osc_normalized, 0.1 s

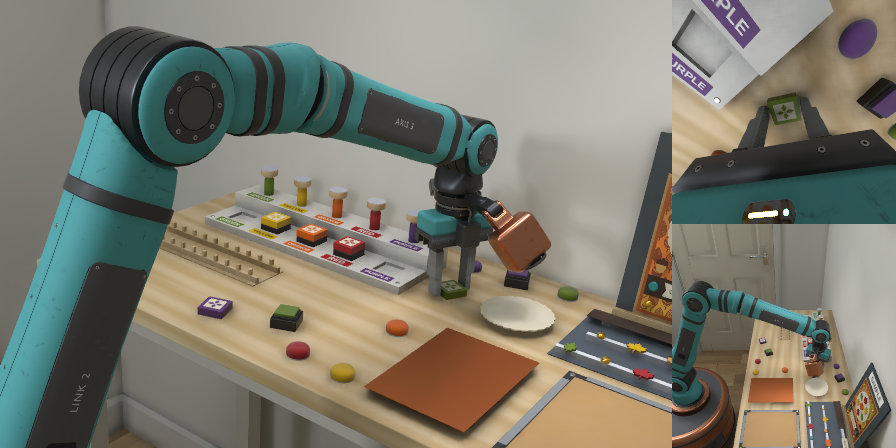R 823 -133 815, -2 -3 -100, 88 -48 0, 44. Base. Camera -275 -630 1380, 78 51 -37, 56 -83 5

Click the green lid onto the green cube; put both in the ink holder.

[0.000, 0.000, 0.000, 0.000, 0.000, 0.000, 0.51, 0.000, 0.000, 0.000]
